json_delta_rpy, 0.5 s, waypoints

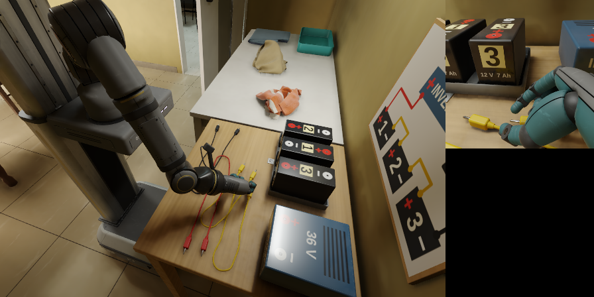R 527 -50 38, 15 72 -68, 98 -21 0, 8, tips 13 24 104, 14 52 104, 5 37 61. Base. Camera 571 -425 545, -21 67 -71, 95 32 2

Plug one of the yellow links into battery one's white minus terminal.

{"arm": {"position": {"x": 7.2, "y": 41.1, "z": -27.6}, "rotation": {"roll": 0.7, "pitch": 0.0, "yaw": 0.0}, "grip": 0.19, "thumb": {"thumb_x": -1.0, "thumb_y": -4.0, "thumb_z": 1.0}, "index": {"index_x": -2.0, "index_y": 7.0, "index_z": 2.0}, "middle": {"middle_x": 0.0, "middle_y": 0.0, "middle_z": 1.0}}, "base": {"forward": -0.2, "left": 0.1, "turn_left": 0.0}}
